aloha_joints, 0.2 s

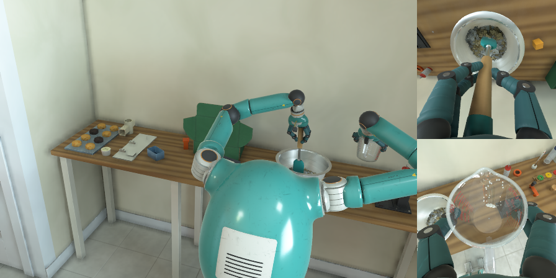R joints 100 105 -48 127 -99 86 -25, 485 -365 322, 68 -19 -71, -27 -96 0, 94, tips 0 -56 146, 12 57 147, -12 54 147. L joints 121 33 -61 81 -92 94 159, 529 -69 263, 28 -16 -95, 13 98 -13, 11, tips 0 15 145, 12 -14 145, -12 -13 147. Torso joints 432. Base. Camera -1079 -153 1027, 85 28 -45, 33 -94 3
[2.110, 0.571, -1.070, 1.418, -1.602, 1.643, 2.782, 0.09, 0.000, 0.015, 0.145, 0.012, -0.014, 0.145, -0.012, -0.013, 0.147, 1.753, 1.833, -0.837, 2.217, -1.732, 1.497, -0.429, 0.75, 0.000, -0.056, 0.146, 0.012, 0.057, 0.147, -0.012, 0.054, 0.147, 0.432, 0.000, 0.000, 0.000]

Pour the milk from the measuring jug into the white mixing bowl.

[2.144, 0.509, -1.082, 1.316, -1.634, 1.619, 2.749, 0.00, 0.000, -0.015, 0.128, 0.012, 0.014, 0.131, -0.012, 0.012, 0.134, 1.756, 1.831, -0.835, 2.217, -1.729, 1.502, -0.429, 0.63, 0.000, -0.020, 0.142, 0.012, 0.028, 0.146, -0.012, 0.025, 0.145, 0.433, 0.000, 0.000, 0.000]
